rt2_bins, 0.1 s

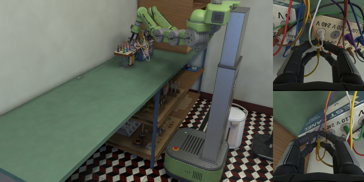R 641 -316 173, 23 -21 -95, 49 87 -7, 3, tips 18 -9 146, 18 10 147, -18 10 147, -18 -11 147. L 689 -103 178, 29 8 -95, -18 98 2, 3, tips 18 10 147, 18 -9 146, -18 -11 147, -18 10 147. Base. Camera -301 1700 742, 41 -80 -44, -88 -47 3

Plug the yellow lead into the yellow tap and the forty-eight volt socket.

0 128 128 127 128 128 128 249 128 128 128 128 128 128 128 128 128 128 128 128 129 128 127 128 128 128 249 128 128 128 128 128 128 128 128 128 128 128 128 128 128 128
